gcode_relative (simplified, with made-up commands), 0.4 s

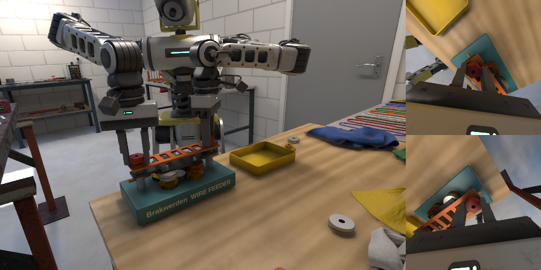R 546 -94 125, 0 0 -100, 13 -99 0, 32. L 450 70 125, 0 0 -100, 95 -32 0, 32. Base. Camera 1008 39 327, -95 3 -32, 5 100 -5

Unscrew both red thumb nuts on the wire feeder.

T1 G91 G1 X-0.9 Y0.5 Z0.1 A-0.3 B-0.4 C47.8 S0.0
T2 G91 G1 X0.5 Y-0.1 Z0.3 A0.2 B0.1 C49.4 S0.2
